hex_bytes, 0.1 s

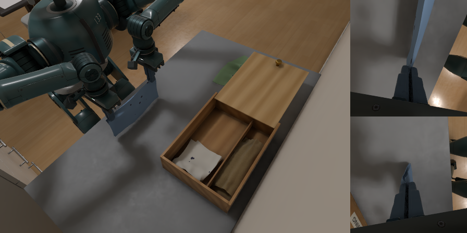R -252 601 456, 0 100 1, -80 -1 60, 3. L -126 600 623, 0 100 1, -81 0 59, 3. Base. Camera 739, -5 80 59, 100 6 0

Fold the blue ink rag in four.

7FF7C5831800800800F5A7FF7CD83180480D801F64800800800
